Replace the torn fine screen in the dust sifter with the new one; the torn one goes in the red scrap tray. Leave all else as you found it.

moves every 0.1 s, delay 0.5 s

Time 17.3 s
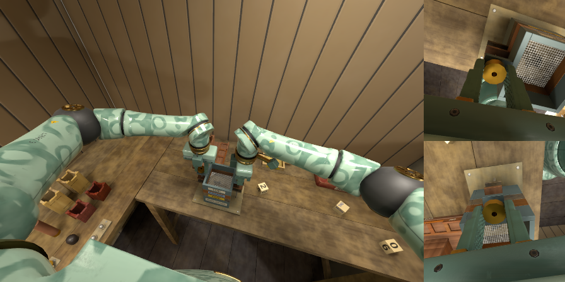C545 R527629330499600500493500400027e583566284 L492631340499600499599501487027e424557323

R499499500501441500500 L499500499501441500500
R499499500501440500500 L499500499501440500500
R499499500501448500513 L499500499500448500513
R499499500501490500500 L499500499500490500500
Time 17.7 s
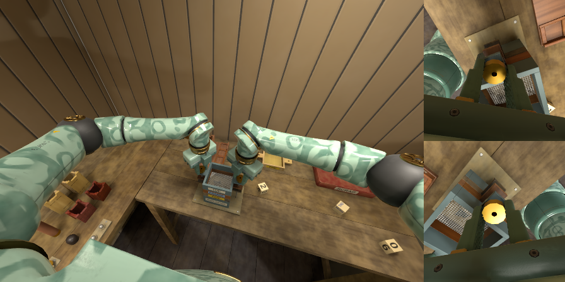C545 R527629330499600500574500432027e583559287 L492631340499600499572501570027e423563321

R499499500501535500500 L499500499500535500500
R500500500500556500500 L500499500500556500500
R501500500500559501500 L501499500500560500500
R501500500500559500500 L501499500500560500500
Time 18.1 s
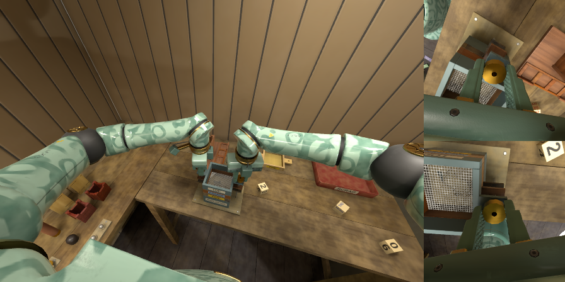C545 R527629330500600500599500514027e583554288 L492630340499600499491501600027e423570319

R500500499500560500500 L500499500500560499500
R499500499500560500500 L500499500500559499500
R500500499500560500500e499517495 L500499500500559500500
R500500499500560500500 L501499499500560500500
